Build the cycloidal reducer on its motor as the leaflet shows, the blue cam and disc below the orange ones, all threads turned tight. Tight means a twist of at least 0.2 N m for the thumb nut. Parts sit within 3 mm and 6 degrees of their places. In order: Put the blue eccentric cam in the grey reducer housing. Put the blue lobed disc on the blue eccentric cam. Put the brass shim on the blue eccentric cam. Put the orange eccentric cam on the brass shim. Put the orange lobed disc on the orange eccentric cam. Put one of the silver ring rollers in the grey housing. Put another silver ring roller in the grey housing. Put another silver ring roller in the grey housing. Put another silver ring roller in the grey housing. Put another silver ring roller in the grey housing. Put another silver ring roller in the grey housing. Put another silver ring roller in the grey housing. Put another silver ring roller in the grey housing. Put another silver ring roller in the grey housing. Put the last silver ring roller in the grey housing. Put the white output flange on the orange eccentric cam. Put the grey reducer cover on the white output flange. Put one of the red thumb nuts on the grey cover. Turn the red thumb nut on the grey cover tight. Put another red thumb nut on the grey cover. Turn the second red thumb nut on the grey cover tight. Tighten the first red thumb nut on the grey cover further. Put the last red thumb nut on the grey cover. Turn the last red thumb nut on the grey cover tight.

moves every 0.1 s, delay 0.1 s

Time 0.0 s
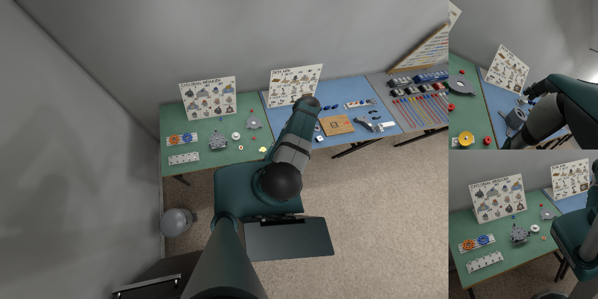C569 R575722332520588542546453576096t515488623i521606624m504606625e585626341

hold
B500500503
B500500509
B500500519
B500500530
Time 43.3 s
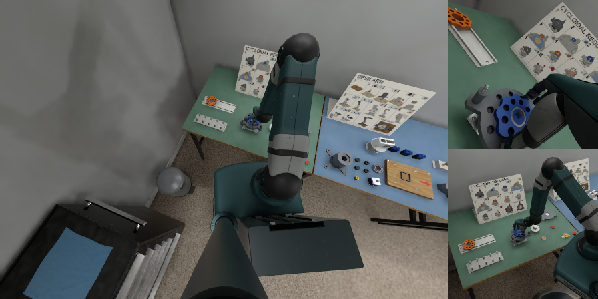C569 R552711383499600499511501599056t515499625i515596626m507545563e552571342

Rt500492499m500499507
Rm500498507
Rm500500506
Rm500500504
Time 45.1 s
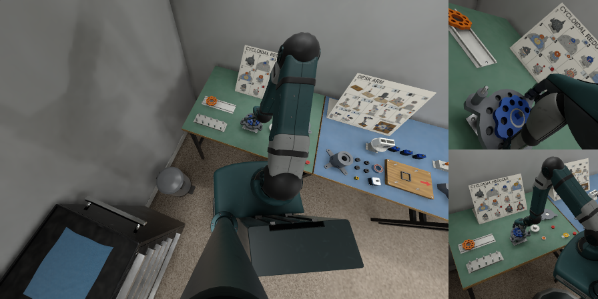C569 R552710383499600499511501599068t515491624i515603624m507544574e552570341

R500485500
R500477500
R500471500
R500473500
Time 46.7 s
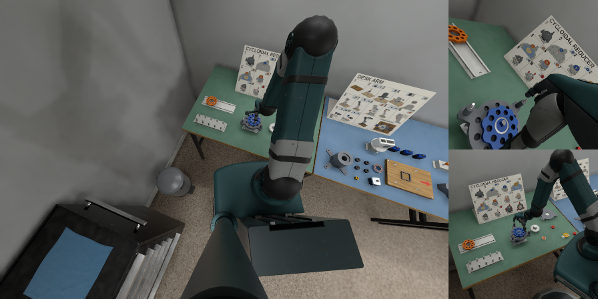C569 R552696383499600499511501599071t515489623i515605624m507544574e551557333

hold
hold
hold
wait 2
R506500495500502500500t500510502i500484501
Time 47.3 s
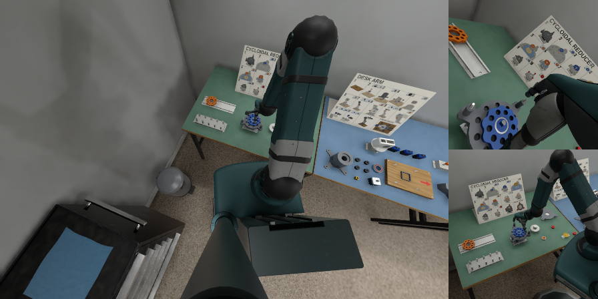C569 R552696383499600499511501599072t515488623i515605623m507544574e551557333

R513500489500504500500t500511501i500482497
R524501480500507500500t500513501i500484494
R533502473500509500500t500509497i501487483
R539502467500511500500t500510492i500495493
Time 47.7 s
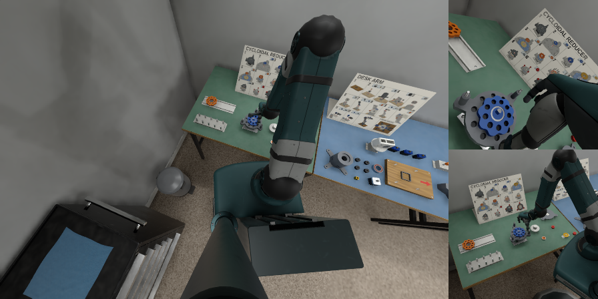C569 R558696378499600500518501598049t515501625i515585619m507544574e554557332

R542502464500512499500t500512484i500497493
R544504463500514499500t501512491i500499500
R544506463500514499500t500511501i502488494m500500498
R544509464500515499500t500499500i501499497m500500501
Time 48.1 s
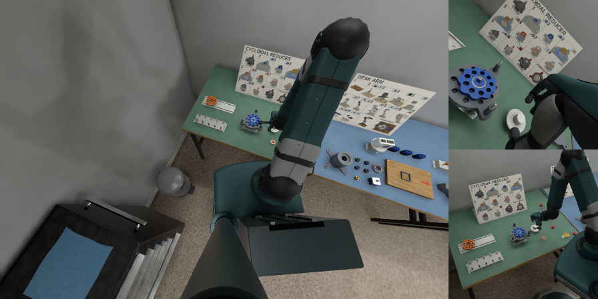C569 R574697364499600500535500594031t516515612i515579611m507544574e565556329

R544511464500515499500t500499496i500501500m500500501
R544515464500516500500t500498492i500505500
R543517464499516500500i500502499
R543519464499516499500
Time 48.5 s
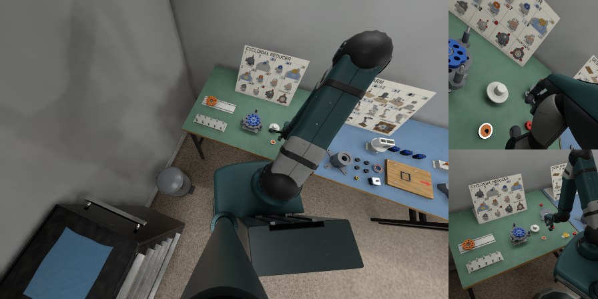C569 R591702350499600501554500584030t516516609i516578609m507544574e579560326

R543519464499516499500
R543519464500516499500
R542518464500516499500
R540518465499515499500
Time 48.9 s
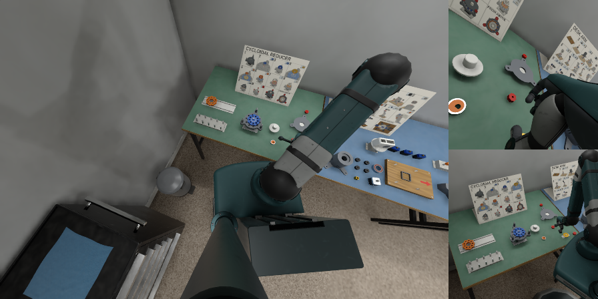C569 R607710336499600501572500570030t516516608i516578607m507544574e595568320

R536518469499513499500
R525519478499509499500
R514517488
R505511495
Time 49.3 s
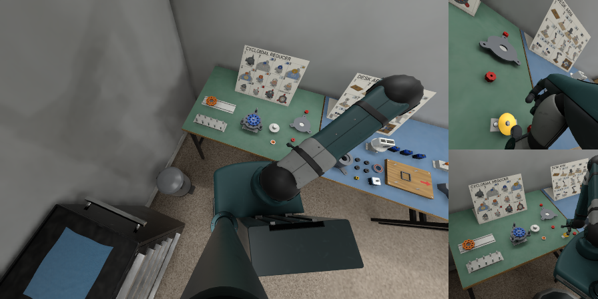C569 R619717326500600500582500558030t516516608i516578607m507544574e607576313

hold
hold
hold
R500506500
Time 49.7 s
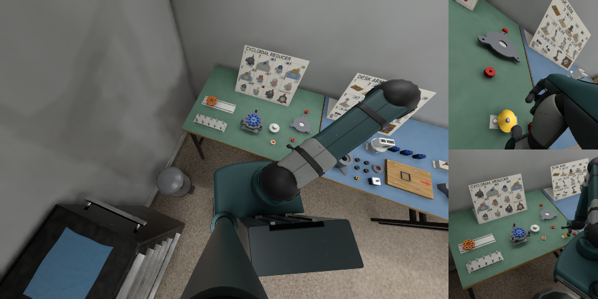C569 R620719325500600500582500558030t516516608i516578607m507544574e609579312

R500513501
R499520501500500501500
R499524501
R499522501
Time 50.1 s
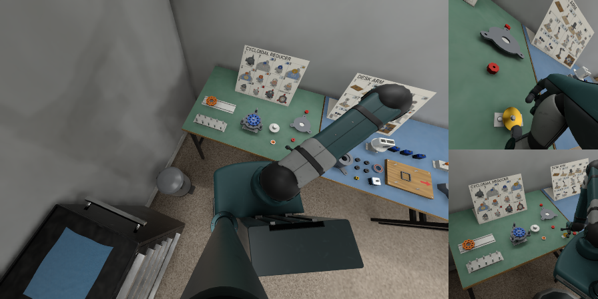C569 R620725325499600500582501557030t516516608i516578607m507544574e610584314

R500517500
R500509500
R500503500
hold
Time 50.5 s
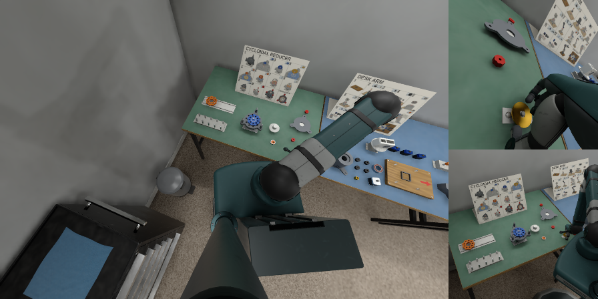C569 R620731325499600500582501558030t516516608i516578607m507544574e612591315

hold
Rt500504499i500495500
hold
Ri500495500
Rt501504499i501495500
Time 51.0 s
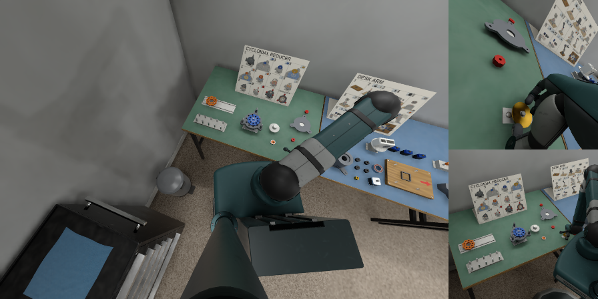C569 R620731325499600500582501558025t516519607i516574607m507544574e612591315

Ri501495500
Ri500495500
Rt499499500i500499500
Rt499502499i500497498m500500497
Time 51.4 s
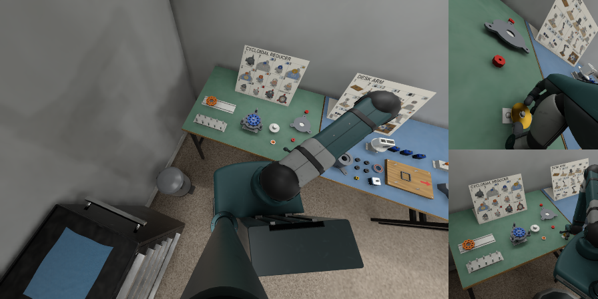C569 R620731325499600500582501558023t517520607i517571608m507544574e612591315

hold
Rt500504499i501495498m500500497
Rm500500497
Rm500500497
R500498500m500500497
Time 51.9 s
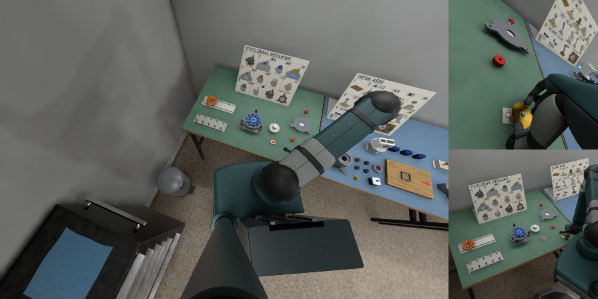C569 R620731325499600500582501558022t517521607i517572608m507544571e612591315

R500494500
R499489500m500500497
R498483501500499500500
R491478508500496500500
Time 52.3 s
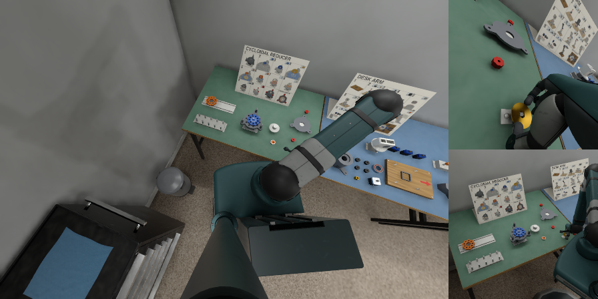C569 R620729325499600500582501558022t517521607i517572608m507544567e611589315

R479473518500491500500m500501498
R467472528500487500500
R460474533500485500500
R458477536500484500500
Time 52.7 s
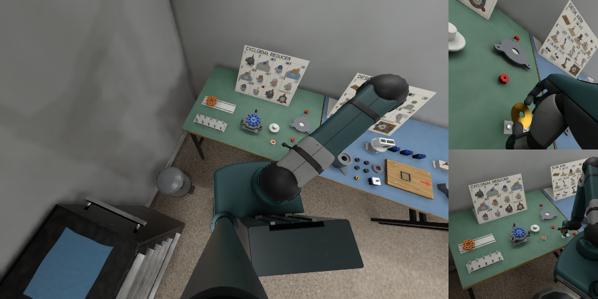C569 R612718331500600499575500566023t517521607i517572608m507545565e603578319

R456478537500483500500
R455478538500482500500
R454478538500483500500
R454478538501483501500
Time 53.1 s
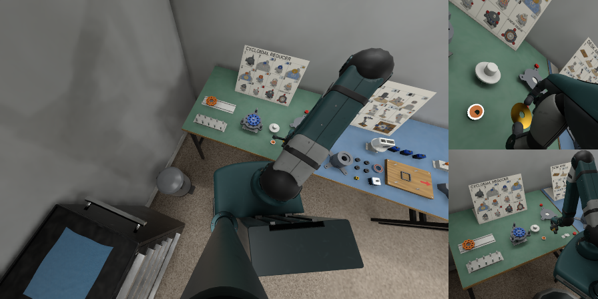C569 R596709345500600499557500582023t517521607i517572608m507545564e587568327

R454478538501484501500
R453480538500484501500
R453483539500484501500
R452489540500485501500
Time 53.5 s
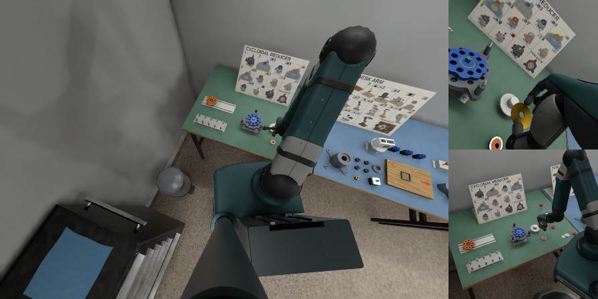C569 R578700360500600500537500593023t517521607i517572608m507545564e570559330

R451495541501485501500
R453505538501486500500
R457516534500488500500
R467522526500492501500
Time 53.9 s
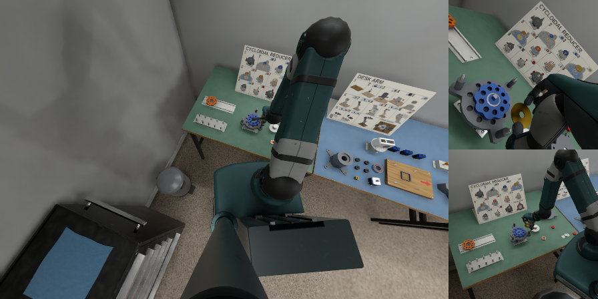C569 R560698376501600500517500599023t517521607i517572608m507545564e556558333

R481524515500496501500
R492518505
R497509501501499500500
hold
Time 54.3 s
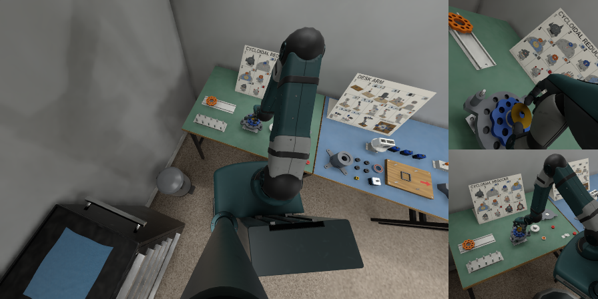C569 R551707382500600499509501600023t517521607i517572608m507545564e551567339

hold
hold
R500501500500501501500
R500502500499502502500
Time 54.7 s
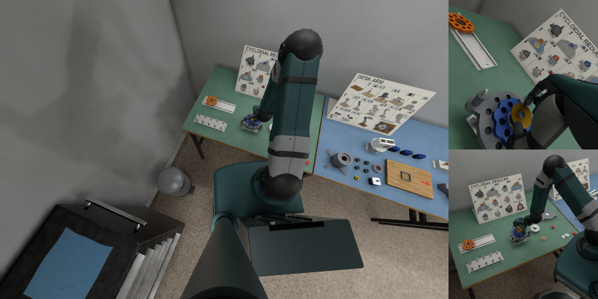C569 R551707383500600500509500600023t517521607i517572608m507545564e551568340

R500503501499503502500
R500504502499503502500
R500504501
R500504500
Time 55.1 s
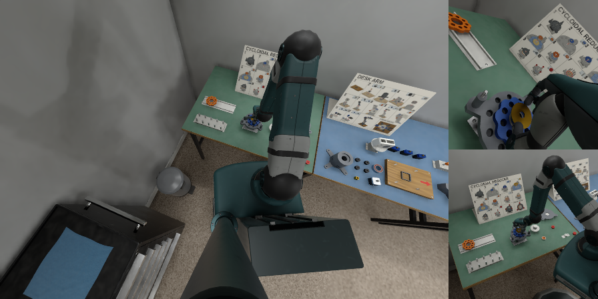C569 R551709383497600499512502599023t517521607i517572608m507545564e551569340

R500504500
R500504500
R500504500
R500504500
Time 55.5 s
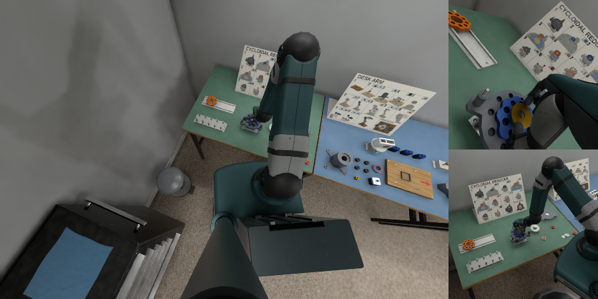C569 R551710383497600499512502599023t517521607i517572608m507545564e551570341

R500505500
R500505500
R500504500
hold
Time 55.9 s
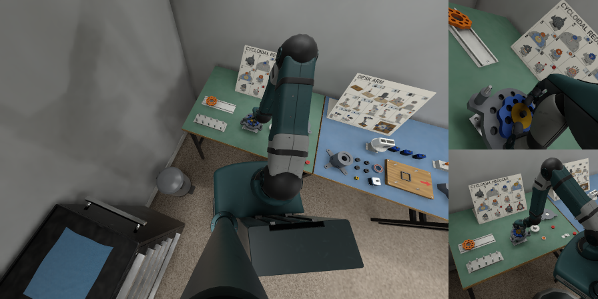C569 R551712383497600499512502599023t517521607i517572608m507545564e551572342

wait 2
Rt500502499i500497499
Rt500501500i500499500
Rt500498500i500502500
Rt498496500i500505500
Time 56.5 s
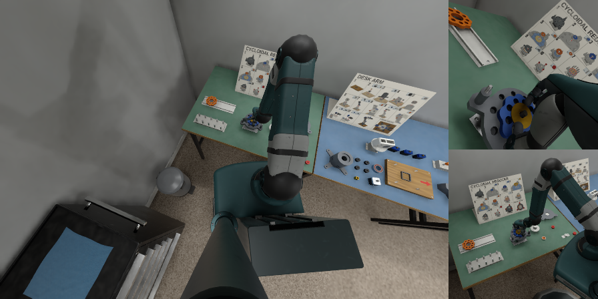C569 R551713383497600499512502599023t517521607i517572608m507545564e551572342

Rt499494501i499507500m500499502
Rt499496500i499505500m500499505
Rm500500506
Rm500500506
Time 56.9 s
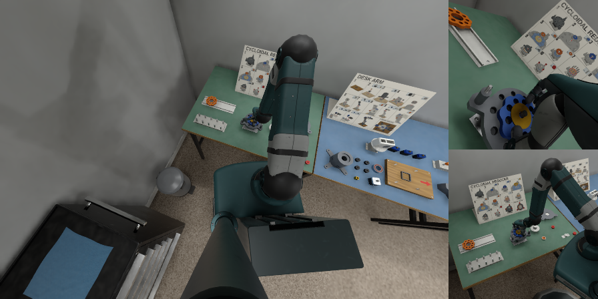C569 R551713383497600499512502599031t516515607i516578608m507544566e551572342

Rm500500505
hold
R500496500
R500488500
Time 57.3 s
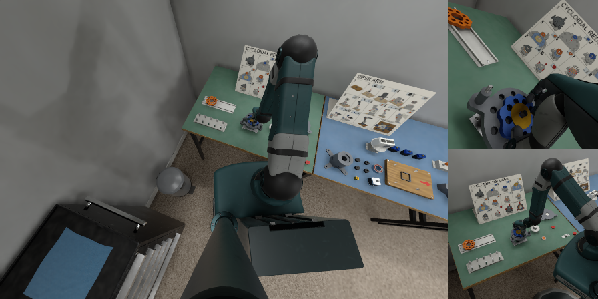C569 R551713383497600499512502599031t515515607i516579608m507544573e551572342

R500477500
R500466499
R500463499
R500470500
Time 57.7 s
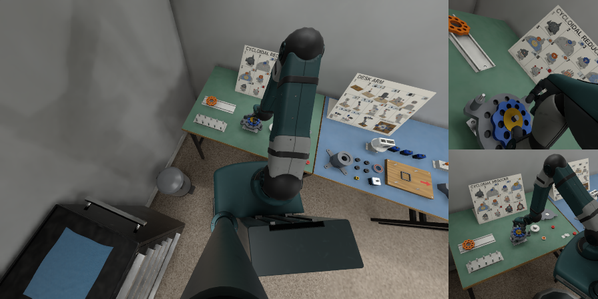C569 R551704383497600499512501599031t515515607i516579608m507544574e551565338

R500482500
Rm500500501
R500498500
hold
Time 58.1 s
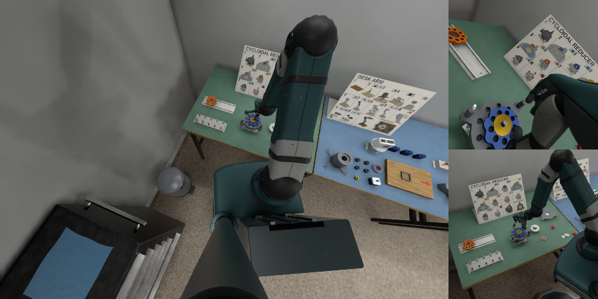C569 R551695383497600499512501599031t515515607i516579608m507544574e550557332

hold
Rt501500501i500501502
Rt502496508i499506510
Rt503487515i499516516
Rt498478514i500521513
Rt498478508
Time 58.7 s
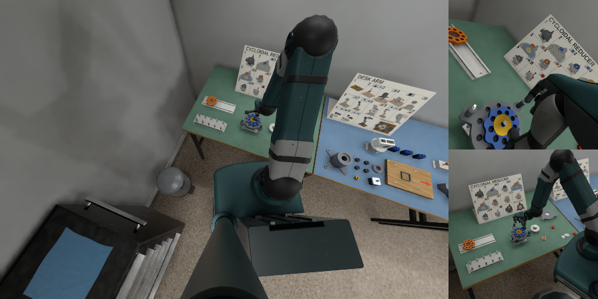C569 R551695383497600499512502599040t518510615i515587619m507544575e550557332

Rt499486502
Rt500495500i501504499
Rt499498499i500504499
hold
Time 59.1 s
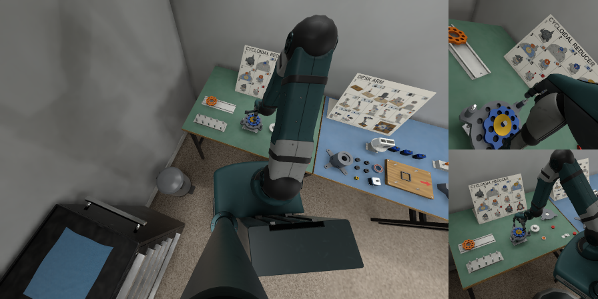C569 R551695383497600499512502599070t516489623i515603624m507544575e550557332

hold
Rt500499500
hold
R502500499500501500500t500513502i500487502
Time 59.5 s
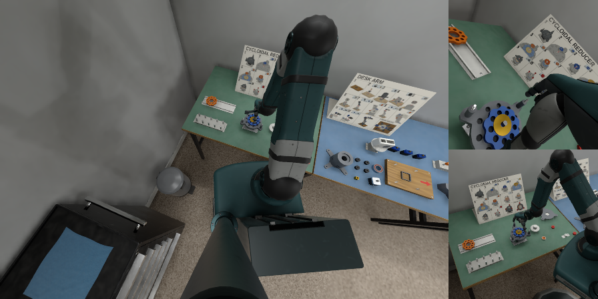C569 R551695383497600499512502599072t515488623i515606623m507544575e550557332

R507500494500503501500t500517502i500482502
R514500487500506501500i500484501
R524499477501510502500t500510499i500488500
R533499469501514503500t500509499i500488500
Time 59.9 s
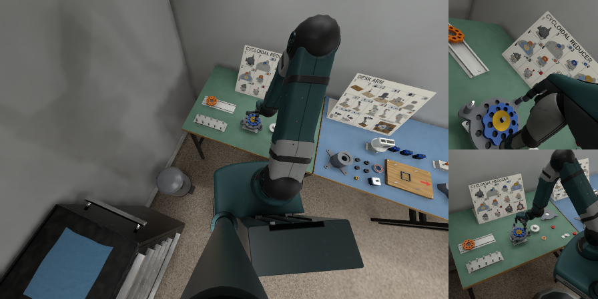C569 R554695380496600499516502599049t515503625i515590625m507544575e552557332

R540499463502517503500t500512500i500494500
R542500461502518503500t500506500i500495500
R542503461502519503500t500504500i500497500
R541509462501519503500t500502500
